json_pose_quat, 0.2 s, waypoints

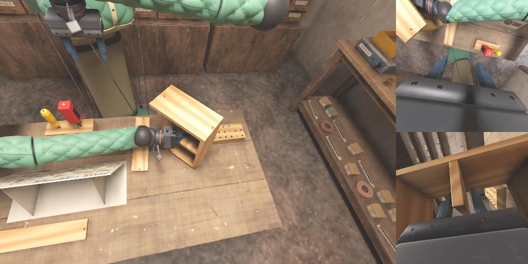R 677 105 158, 58 81 0, 0 0 -100, 40. L 418 -117 467, 0 0 -100, -43 -90 0, 66. Base. Camera 950 -181 868, -35 39 -85, 58 80 13
{"right": {"position": [0.677, 0.105, 0.158], "rotation": [0.674, -0.673, 0.215, -0.217], "gripper": 0.040}, "left": {"position": [0.418, -0.117, 0.467], "rotation": [0.002, 0.975, -0.220, 0.000], "gripper": 0.066}, "base": [0.000, 0.000, 0.000]}

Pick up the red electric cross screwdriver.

{"right": {"position": [0.676, 0.105, 0.159], "rotation": [0.673, -0.673, 0.215, -0.217], "gripper": 0.000}}
